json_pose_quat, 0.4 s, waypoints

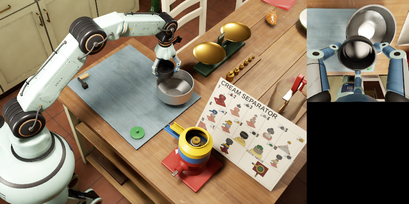R 607 -138 208, 1 0 -100, -56 -83 -1, 87, tips 0 -52 147, 43 25 147, -45 26 147. Base. Camera -224 -810 1303, 46 41 -78, 66 -75 0
{"arm": {"position": [0.607, -0.138, 0.208], "rotation": [0.002, -0.956, 0.293, -0.005], "gripper": 0.087, "thumb": [0.000, -0.052, 0.147], "index": [0.043, 0.025, 0.147], "middle": [-0.045, 0.026, 0.147]}, "base": [0.000, 0.000, 0.000]}

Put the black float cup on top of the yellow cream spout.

{"arm": {"position": [0.531, -0.259, 0.246], "rotation": [0.000, -0.956, 0.294, -0.003], "gripper": 0.072, "thumb": [0.000, -0.037, 0.145], "index": [0.026, 0.015, 0.144], "middle": [-0.026, 0.014, 0.144]}}
